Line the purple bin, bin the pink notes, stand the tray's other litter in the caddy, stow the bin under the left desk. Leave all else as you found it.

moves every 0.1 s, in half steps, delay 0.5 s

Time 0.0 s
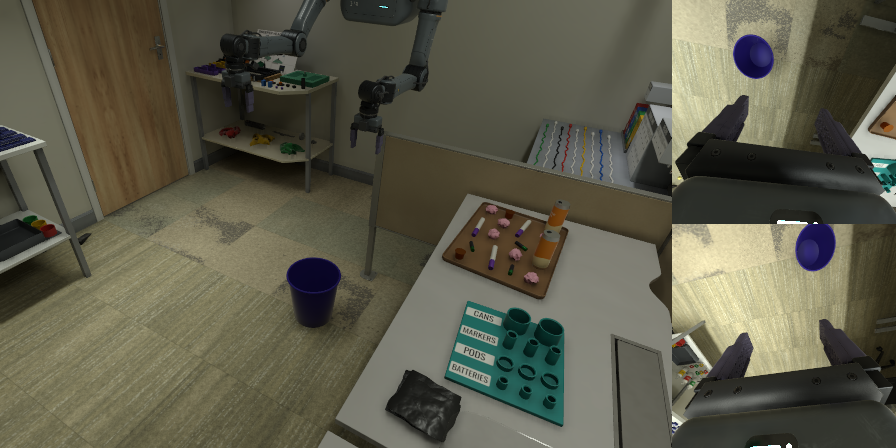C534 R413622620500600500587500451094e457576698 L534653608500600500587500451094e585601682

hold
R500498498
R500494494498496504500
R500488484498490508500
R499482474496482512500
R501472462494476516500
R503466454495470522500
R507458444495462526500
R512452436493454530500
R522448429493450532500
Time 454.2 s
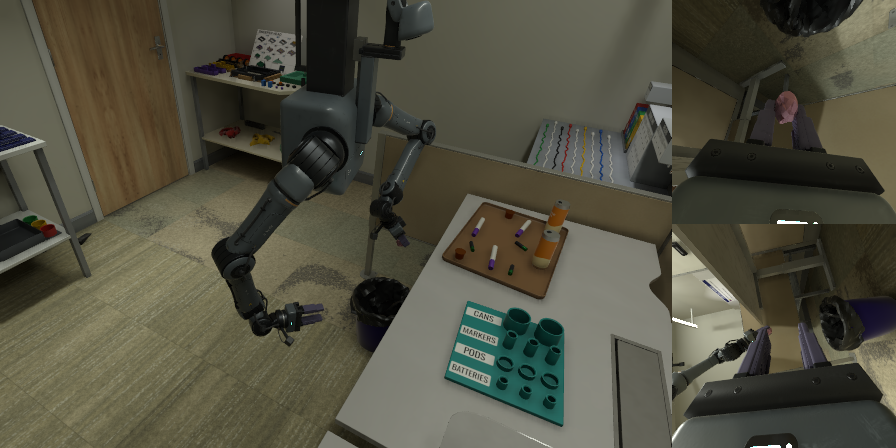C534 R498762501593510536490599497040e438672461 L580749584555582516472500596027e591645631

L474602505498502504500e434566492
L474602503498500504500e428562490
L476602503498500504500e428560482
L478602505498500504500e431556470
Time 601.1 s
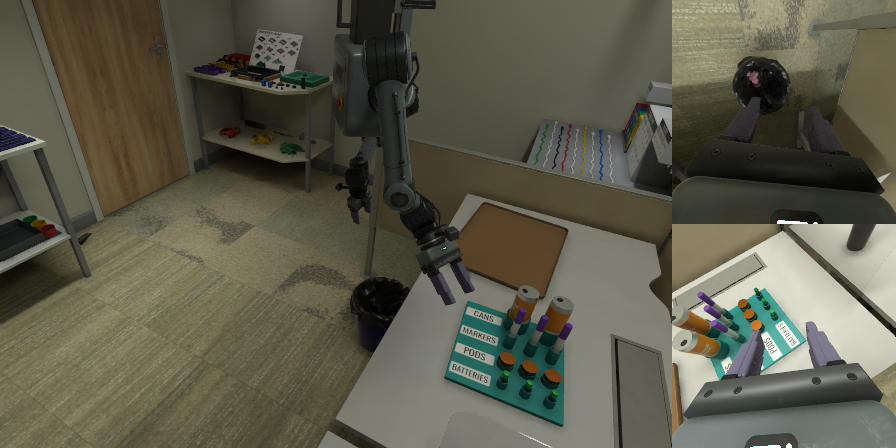C534 R575661417545564438419500442060e527542461 L536724599521595522565469570065e547664675

B494487424
R500500500 B494487428
B494488432
B495489438
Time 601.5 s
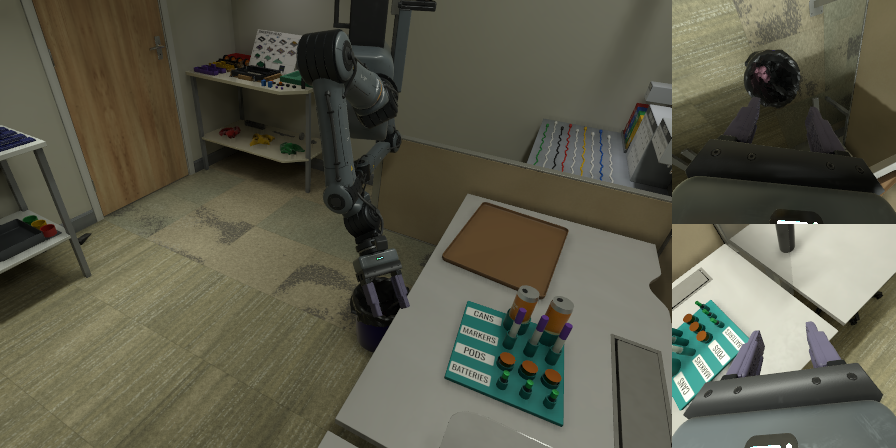C534 R526661404527564429407500464060e488542459 L535724589526595516581469551065e567664658

B496490446
B496492455
B497494465
B498496475
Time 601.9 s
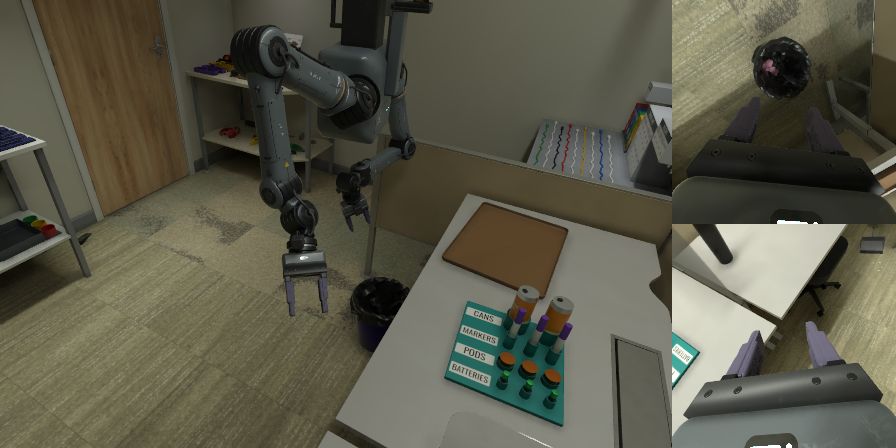C534 R482661403511564424401500486060e457542465 L532724582529595510590469531065e578664642

B499497486
hold
hold
hold
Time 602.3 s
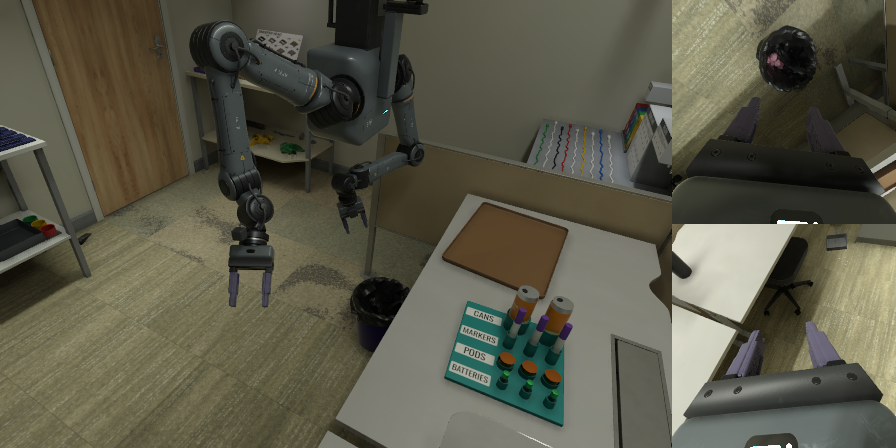C534 R453661407500564423400500500060e438542473 L529724577530595506593469518065e583664630

hold
hold
hold
R500502500 L500502500
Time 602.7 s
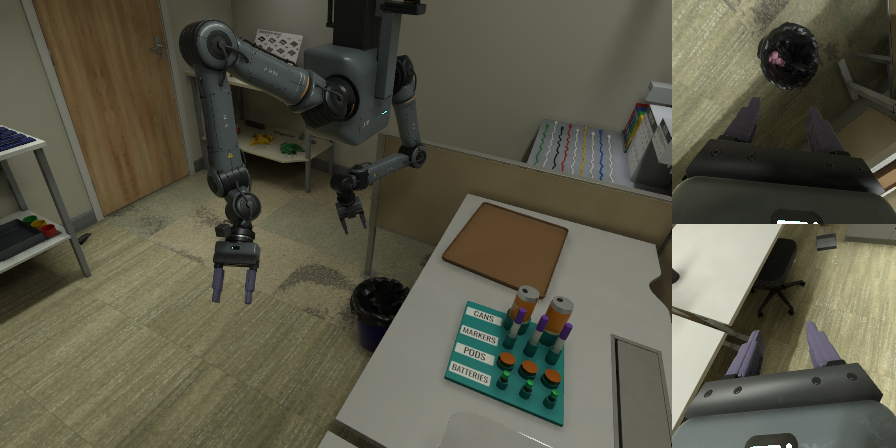C534 R449661408498564423400500503060e435542474 L529724577530595505594469516065e584664628

R500510500e500510500 L500510500e500510500
R500518500e500518500 L500518500e500520500
R500524500e500526502 L500524500e500528500
R500530500e500532502 L500530500e500532500
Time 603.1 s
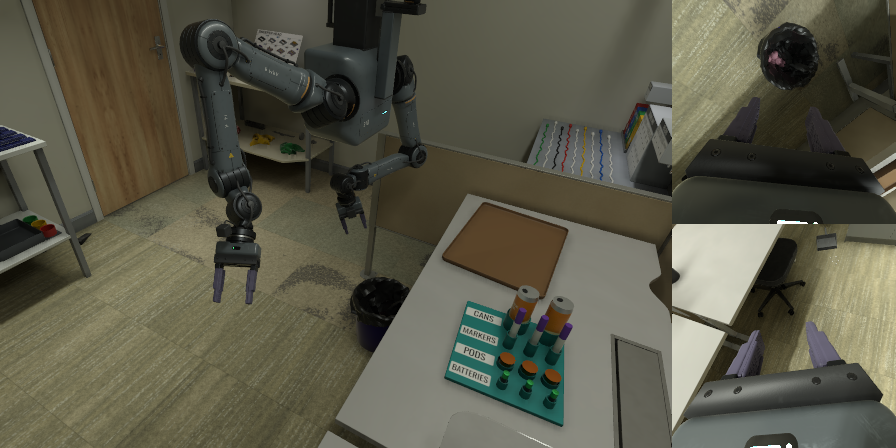C534 R449661409498564424400500503060e435542474 L529724577530595505594469516065e584664628

R500540500e500540500 L500540500e500538500
R500546500e500546496 L500546500e500542500
R500552500e500550494 L500552500e500542500
R500548500e500548496 L500548500e500542500
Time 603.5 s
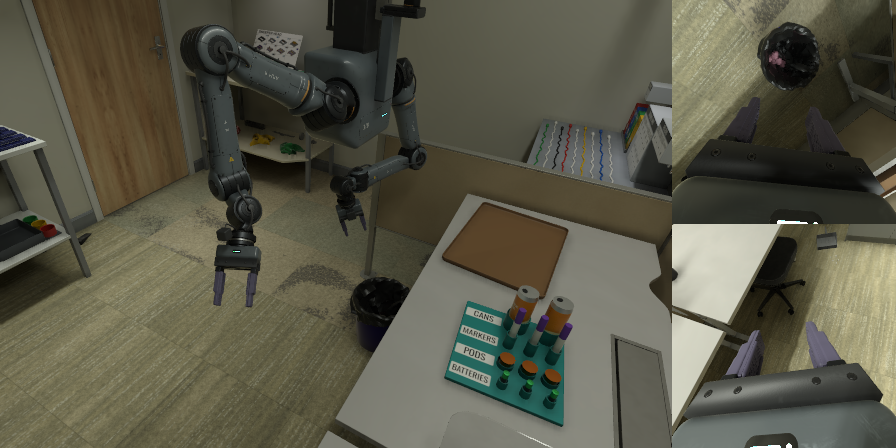C534 R449665409498564424400500503060e435545474 L529728577530595505594469516065e584668628

R500544500e500544498 L500544500e500542500
R500540500e500542500 L500540500e500542500
R500540500e500540502 L500540500e500542500
R500540500e500540502 L500542500e500542500
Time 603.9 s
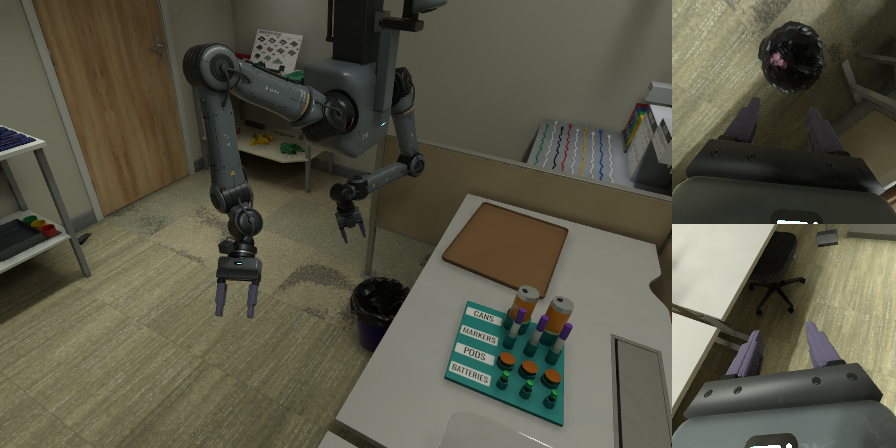C534 R449675409498565424400500503060e435555473 L529738577530595505594469516065e584677628

R500542500e500542500 L500544500e500542500
R500540500e500540500 L500540500e500542500
R500542500e500542500 L500540500e500542500
R500544500e500544500 L500542500e500542500
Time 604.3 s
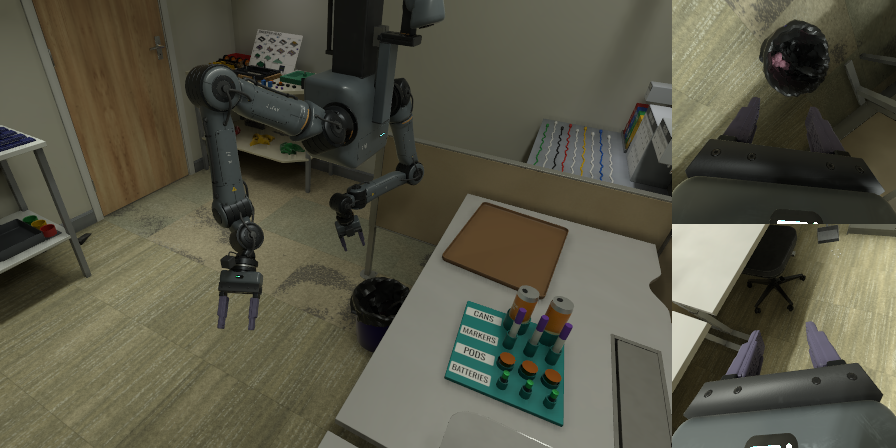C534 R449685409498564424400500503060e435565473 L529747577530595505594469516065e584686628

R500542500e500542500 L500542500e500542500
R500542500e500542500 L500542500e500542500
R500540500e500540500 L500542500e500542500
R500538500e500538502 L500540500e500540500
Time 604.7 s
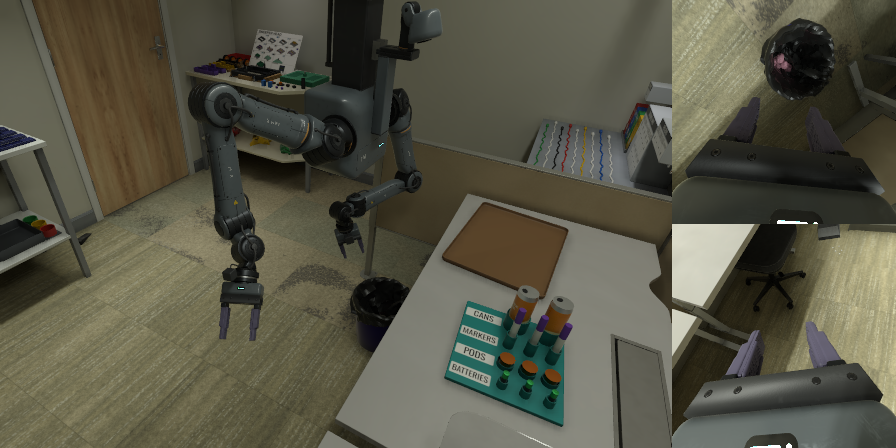C534 R449694409498564424400500503060e435574473 L529757577530595505594469516065e584695628

R500540500e500540500 L500540500e500540500
R500542500e500542500 L500540500e500540500
R500538500e500540502 L500538500e500540500
R500540500e500540500 L500540500e500540500
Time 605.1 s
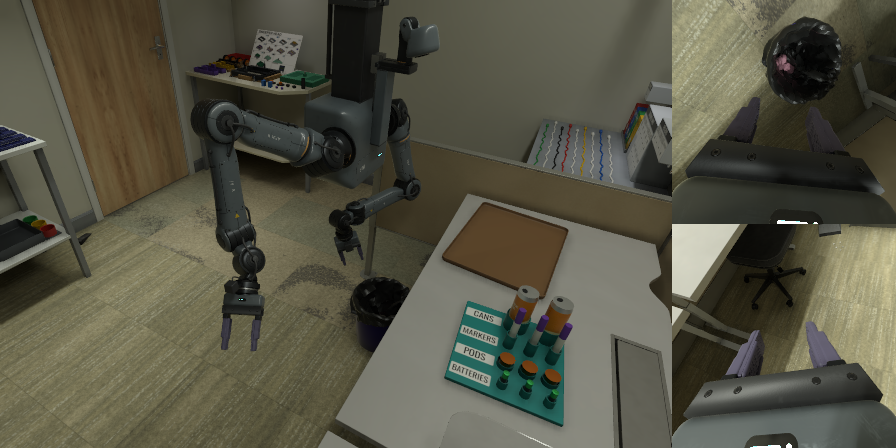C534 R449703409498564424400500503060e435583473 L529766577530595505594469516065e584704628

R502542500e500542498 L500542500e500540500
R500540500e500540500 L500538500e500540500
R500538500e500538502 L500538500e500540500
R500540500e500540500 L500542500e500540500
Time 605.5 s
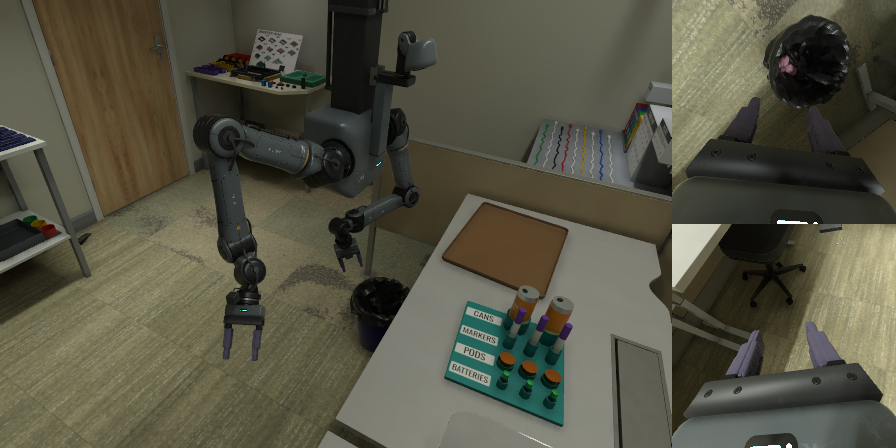C534 R449712409498564424400500503060e435592473 L529775577530595505594469516065e584713628

R500540500e500540500 L500542500e500540500
R500540500e500540500 L500540500e500540500
R500538500e500540500 L500538500e500540500
R500540500e500540500 L500538500e500540500
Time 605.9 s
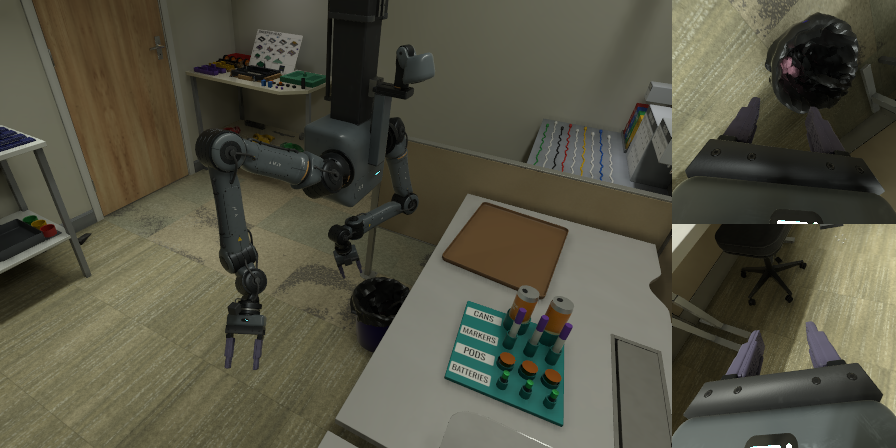C534 R449721409498564424400500503060e435601473 L529784577530595505594469516065e584722628

R500540500e500540500 L500540500e500540500
R500540500e500540500 L500540500e500540500
R500534500e500534504 L500534500e500540500
R500528500e502528508 L500528500e502540500
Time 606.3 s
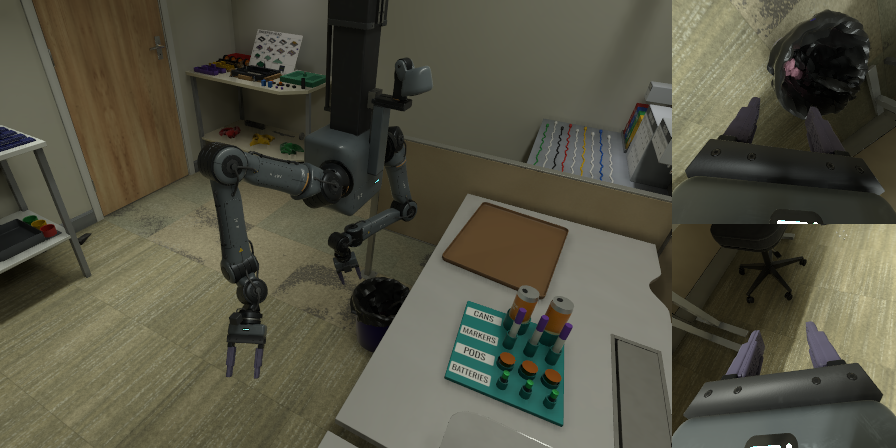C534 R449730409498564424400500503060e435610473 L529793577530595505594469516065e584731628

R500520500e502520506 L500520500e502530500
R500512500e500512502 L500512500e500516500
hold
hold
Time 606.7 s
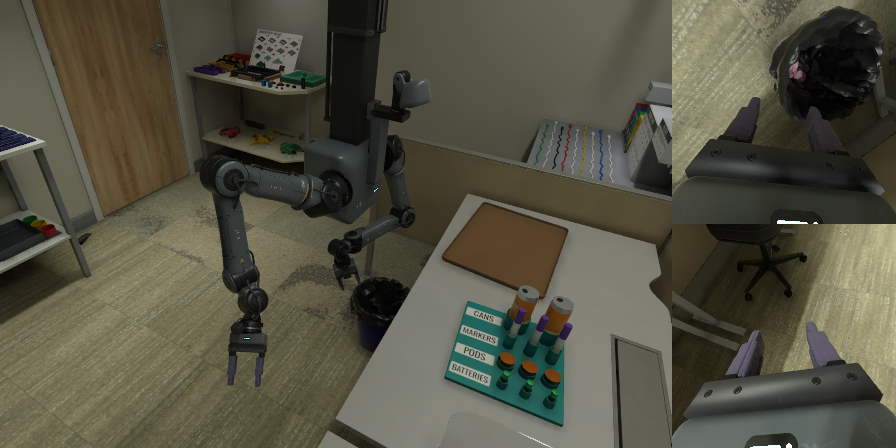C534 R449738409498564424400500503060e435618473 L529801577530595505594469516065e584740628

L504508502
L524534517500498500500
R500502502 L545562529500494500500
L541572527
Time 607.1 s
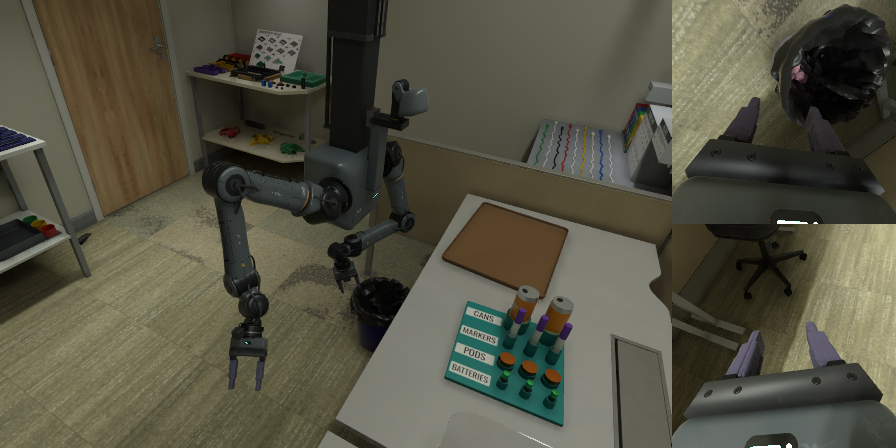C534 R449741409498564424400500503060e435621474 L529804577530595505594469516065e584744628

L522566513
L508562502500500500500
L504560498
L506552500
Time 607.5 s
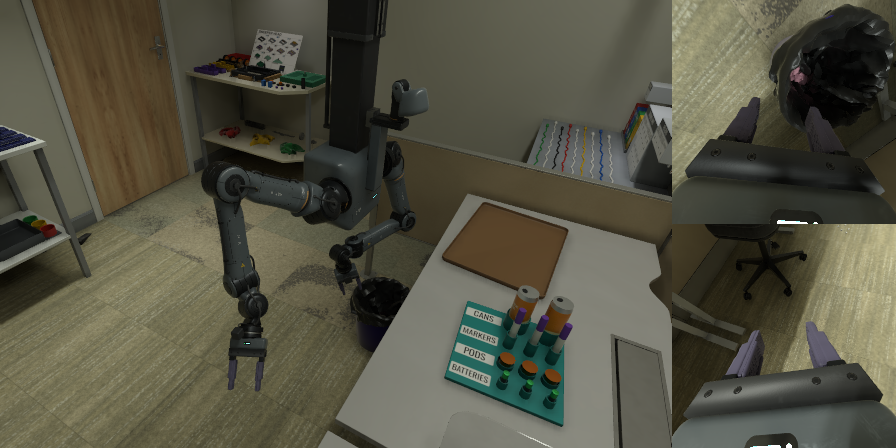C534 R449741408498564423400500503060e435621474 L533811580530595506593469518065e587742632

L510546504
L512542506
L510538504
L506524500
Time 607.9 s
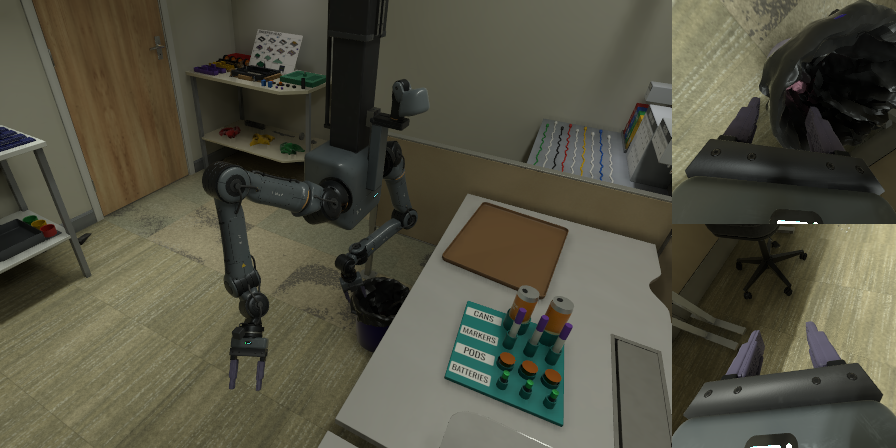C534 R449741409498564424400500503060e435621474 L537825581530595506593469519065e586743632

hold
hold
L500500500500500500493
hold
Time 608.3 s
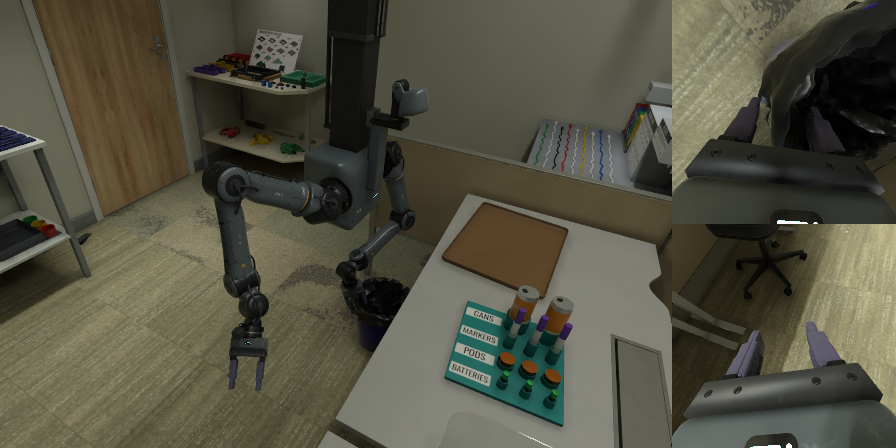C534 R449741409498564424400500503060e435621474 L539834582530595506593469519065e585743632

hold
hold
hold
L500500500500500500493
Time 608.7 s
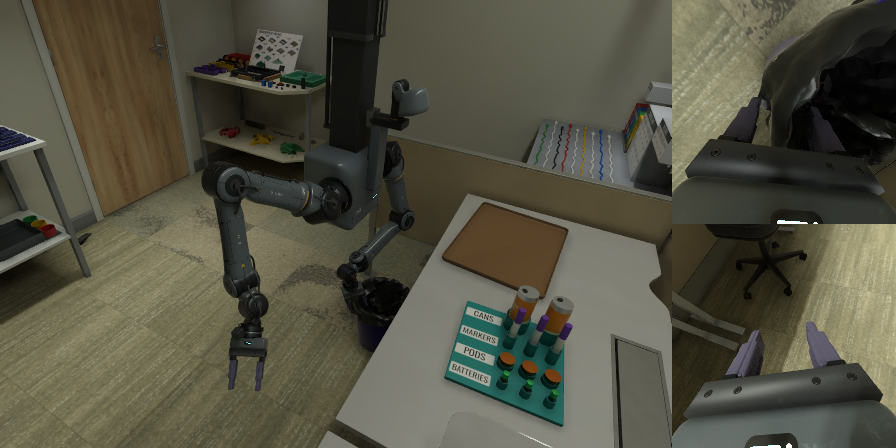C534 R449741409498564424400500503060e435621474 L539835582530595506593469519065e584743632

hold
L500500500500500500493
hold
L500500500500500500493
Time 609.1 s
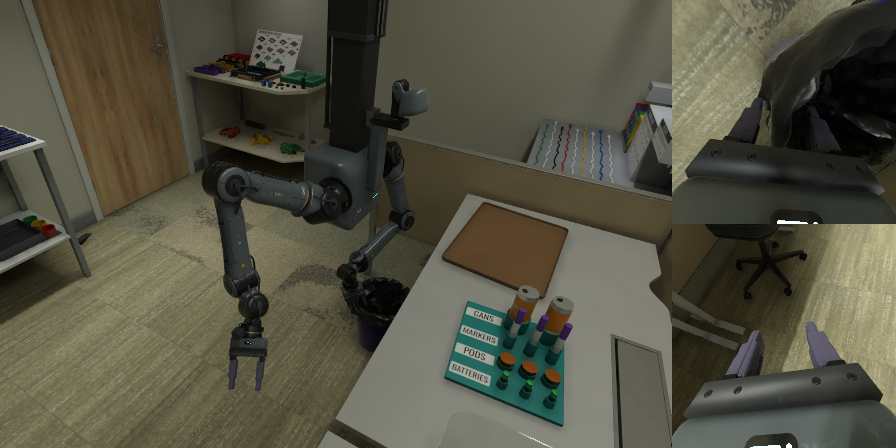C534 R449741409498564424400500503060e435621474 L539835582530595506593469519058e584743632

hold
L500500500500500500493
hold
L500500500500500500493
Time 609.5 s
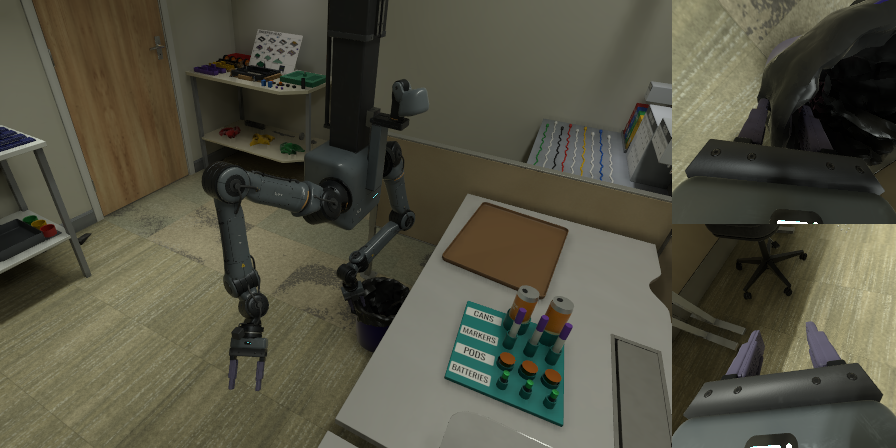C534 R449741409498564424400500503060e435621474 L539835582530595506593469519044e584743632

hold
L500500502500500500493
hold
L502500500500500500493
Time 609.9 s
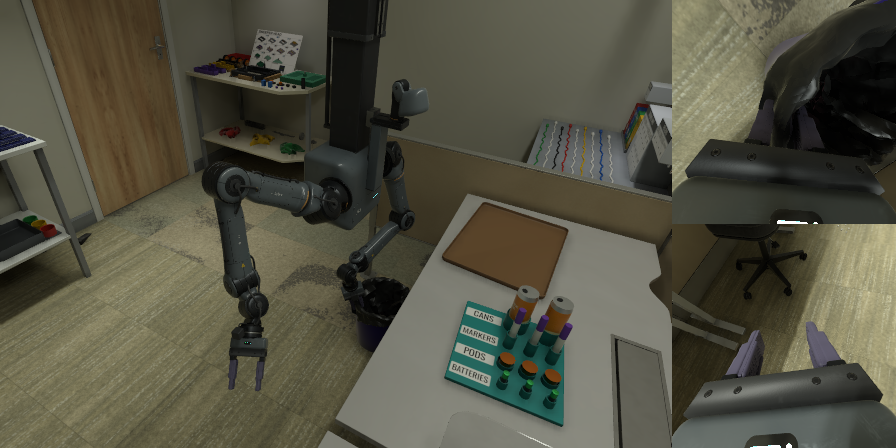C534 R449741409498564424400500503060e435621474 L539835582530595506593469519030e584743632

hold
L500498498500500498494
hold
hold
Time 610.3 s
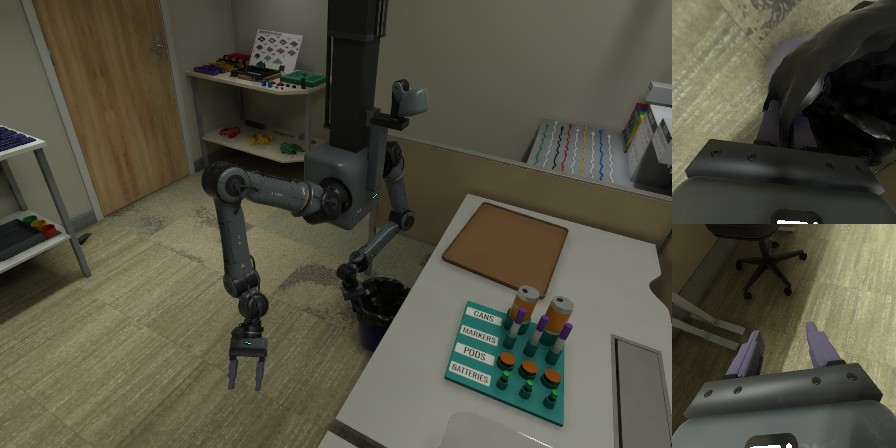C534 R449741409498564424400500503060e435621474 L539835582530595506593469519017e584743632

hold
hold
L504476498
L510454496502502498500
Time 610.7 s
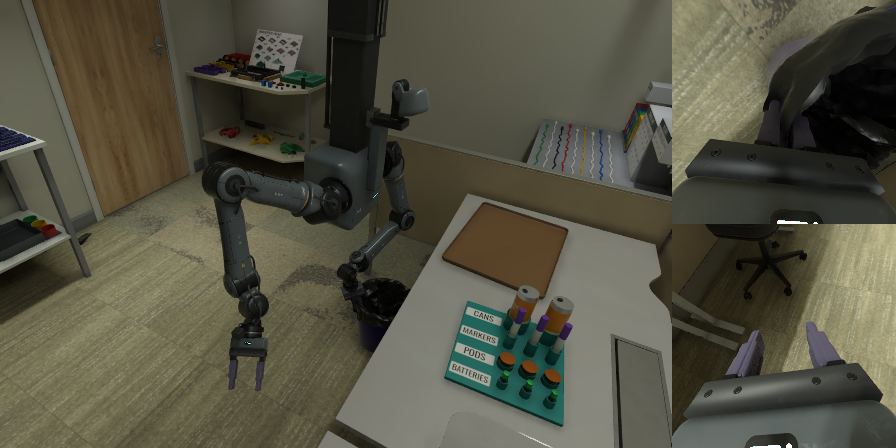C534 R449741409498564424400500503060e435621474 L539835582530595506593470519017e585743632

L522446491
L536450483502502496500
L559468469502504496500
L579486458500508496500
L589496454500508496500
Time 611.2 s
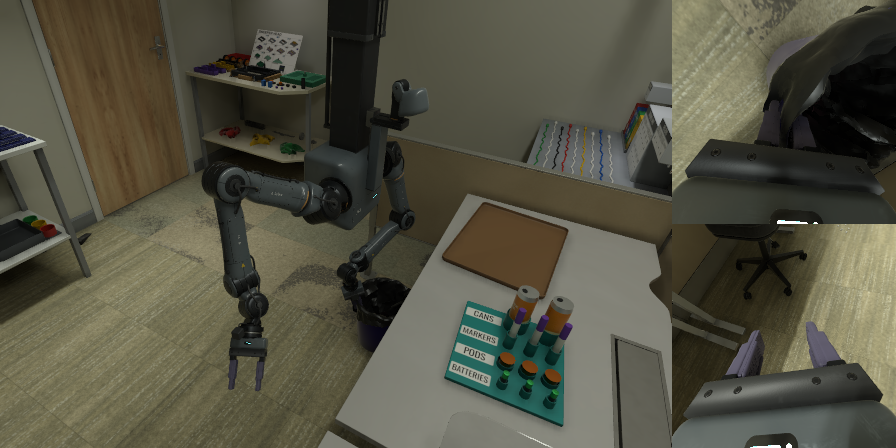C534 R449741409498564424400500503060e435621474 L539832582529596505594470519017e586743634

L591498454500508496500
L589498454500508496500
L589498454500508496500
L587496452500508496500
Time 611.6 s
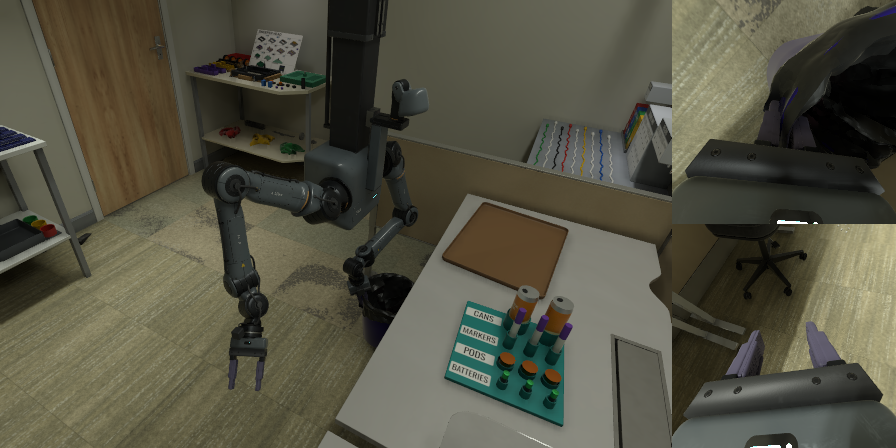C534 R449741409498564424400500503060e435621474 L549824577529595506594470516017e590741638

L589496452500508498500
L591496452500508498500
L589498452500508496500
L591496452498508496500
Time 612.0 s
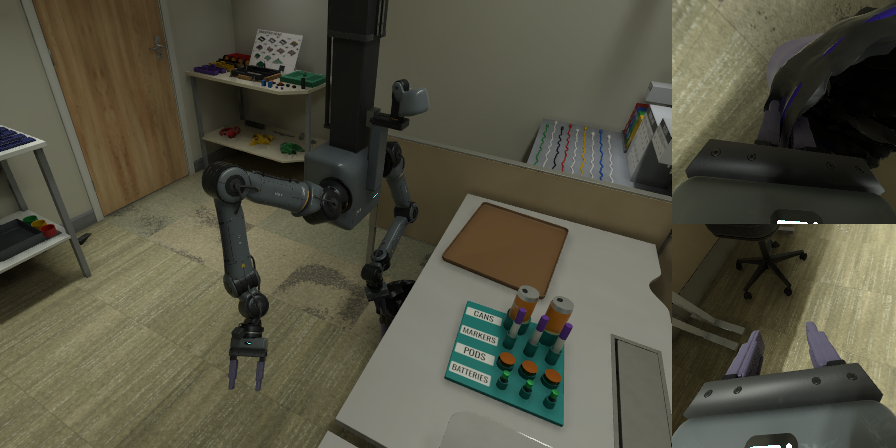C534 R449741409498564424400500503060e435621474 L569824567530595504595470510017e589740641

L591494452498508496500
L589496454500508496500
L589498454500508496500
L591498452500508496500
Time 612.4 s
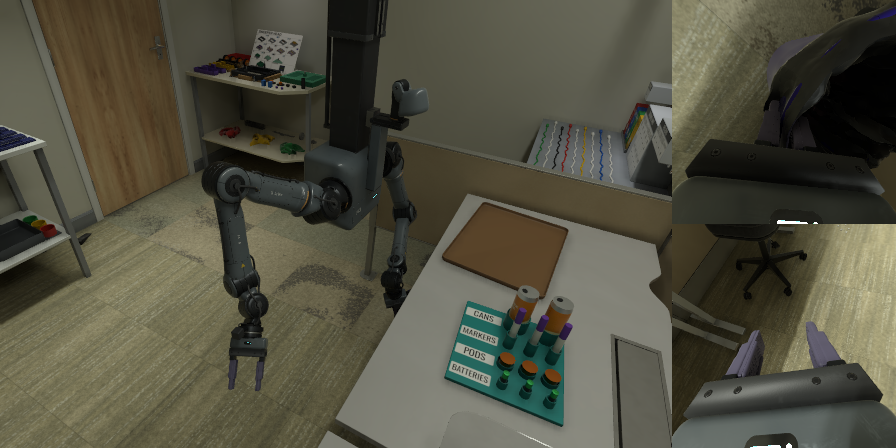C534 R449741409498564424400500503060e435621474 L588824556530595502595470504017e587742638

L587502454500508496500
L569510462
L549520475500504498500
L532532483
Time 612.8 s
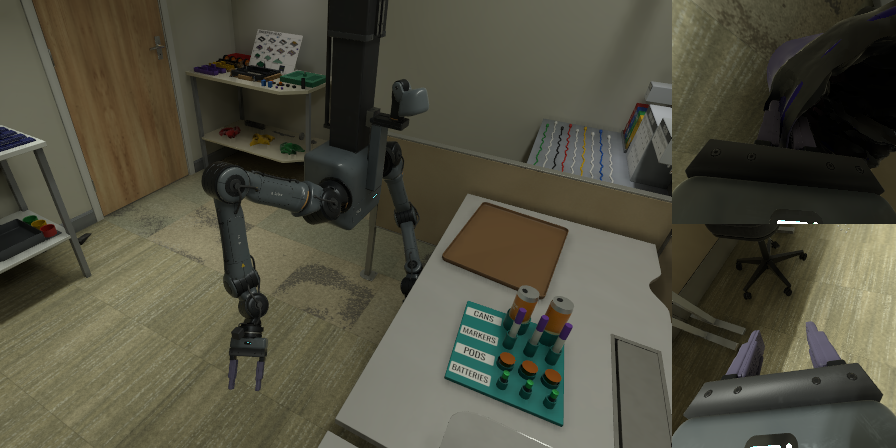C534 R449741409498564424400500503060e435621474 L607824546530595500595470498017e590742629

L522536487
L514532492498500496500
L508524496
hold
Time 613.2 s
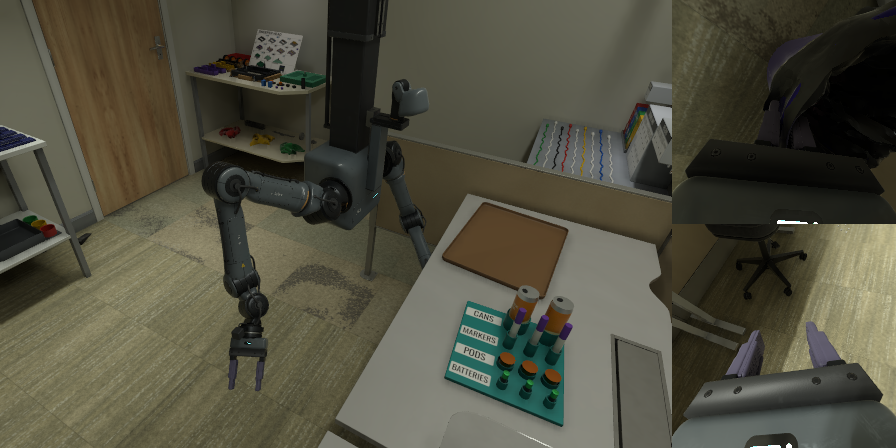C534 R449741409498564423400500503060e435621474 L624826537530595499595470494017e594740618

L502500500
hold
hold
L502498500500500496500
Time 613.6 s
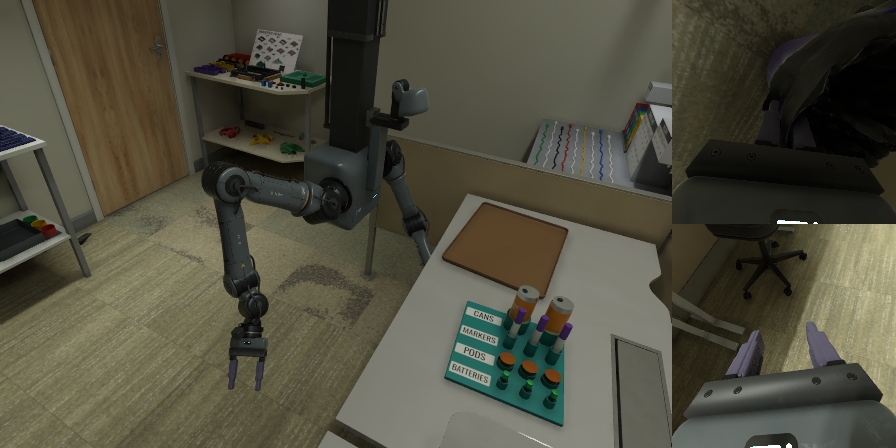C534 R449741409498564424400500503060e435621474 L628834535530595498595470493017e595738612

hold
L502500500500500498539
hold
hold
hold
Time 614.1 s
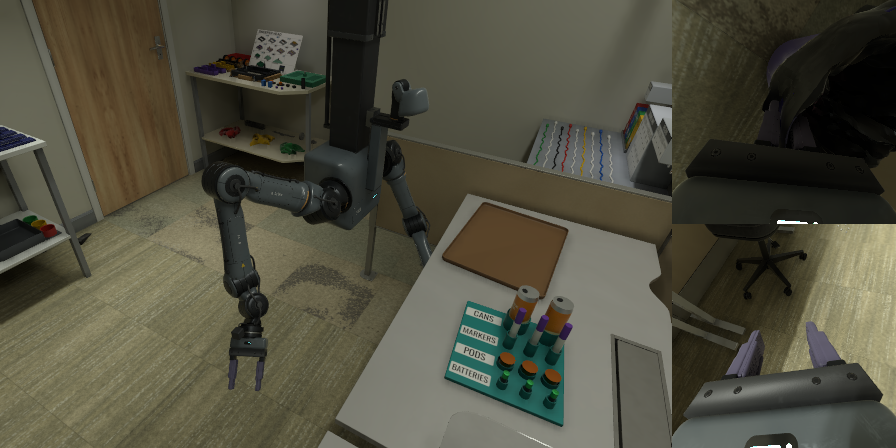C534 R449741409498564424400500503060e435621474 L628835535530595498595470493017e595738612

L500498500
hold
hold
hold
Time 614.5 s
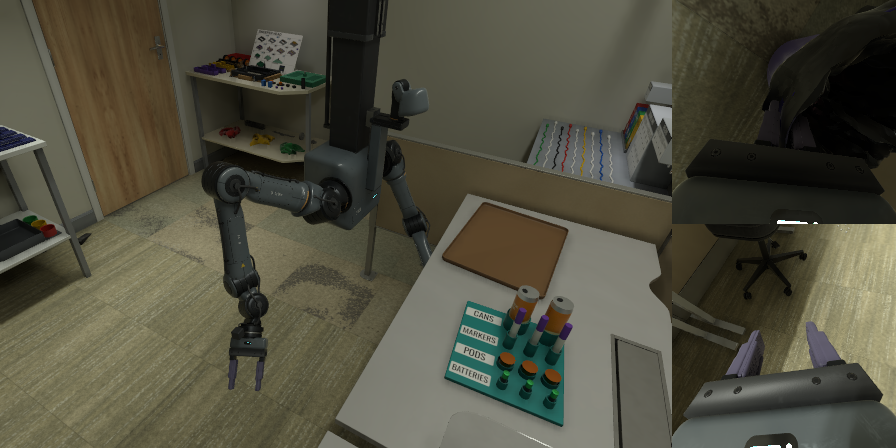C534 R449741409498564424400500503060e435621474 L628835535530595498595470493017e595738612

L496488500e506498506
L492466500
L490448500
L488440502
